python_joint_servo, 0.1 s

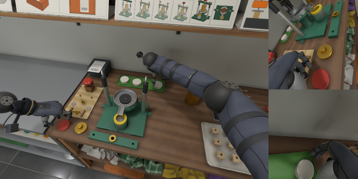R joints 77 2 -88 47 -138 85 -85, 705 -73 49, 0 0 -100, 70 -71 0, 65, tips 15 7 124, 24 87 126, 6 87 125, -10 40 66, -22 39 60. L joints 76 93 -102 112 113 -40 -55, 388 381 35, 0 1 -100, -57 82 1, 35, tips 15 -12 112, 15 -82 113, 6 -44 74, -10 -41 66, -21 -40 59. Torso joints 641. Base. Camera 130 9 572, 68 8 -73, 11 -99 0
right.servo_j([1.348, 0.028, -1.535, 0.816, -2.404, 1.479, -1.478])
right.gripper.move(0.065)
right.move_thumb(0.015, 0.007, 0.124)
right.move_index(0.024, 0.087, 0.126)
right.move_middle(0.006, 0.087, 0.125)
right.move_ring(-0.010, 0.040, 0.066)
right.move_little(-0.022, 0.039, 0.060)
left.servo_j([1.333, 1.630, -1.772, 1.958, 1.968, -0.692, -0.959])
left.gripper.move(0.035)
left.move_thumb(0.015, -0.012, 0.112)
left.move_index(0.015, -0.082, 0.113)
left.move_middle(0.006, -0.044, 0.074)
left.move_ring(-0.010, -0.041, 0.066)
left.move_little(-0.021, -0.040, 0.059)
torso.move(0.641)
base.move(0.000, 0.000, 0.000)

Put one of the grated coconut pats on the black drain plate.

right.servo_j([1.343, 0.023, -1.537, 0.807, -2.406, 1.472, -1.477])
right.move_index(0.024, 0.086, 0.126)
right.move_little(-0.021, 0.039, 0.059)
left.servo_j([1.333, 1.630, -1.771, 1.958, 1.967, -0.692, -0.958])
left.move_middle(0.006, -0.044, 0.075)
